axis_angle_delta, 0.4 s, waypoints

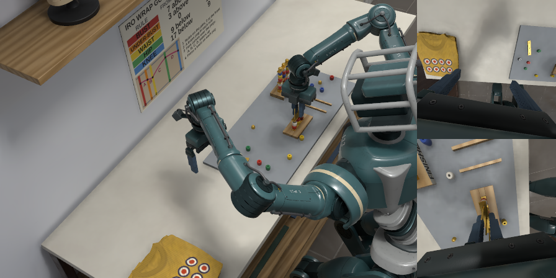R 417 -125 887, 0 0 -100, -99 -15 0, 13. L 390 342 1087, 0 0 -100, 0 -100 0, 110. Base. Camera -439 1055 2289, 52 -46 -72, -73 -68 -10

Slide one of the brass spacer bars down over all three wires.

right position: 0.0 0.0 -1.3; rotation: 0.19 -0.95 -0.23 0.1; gripper: 0.0
left position: 0.0 0.0 0.0
base: 0.0 0.0 0.0
